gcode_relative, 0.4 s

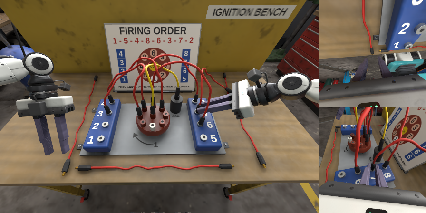R 473 -164 91, 26 71 -65, 94 -33 0, 17. L 310 327 83, -63 -7 -77, 11 -99 0, 38. Base. Head 0 50. Camera 147 0 490, 64 0 -77, 0 -100 0

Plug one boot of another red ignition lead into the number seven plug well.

T1 G91 G1 X0.0 Y0.0 Z0.0 A0.0 B0.0 C0.0 S28.6
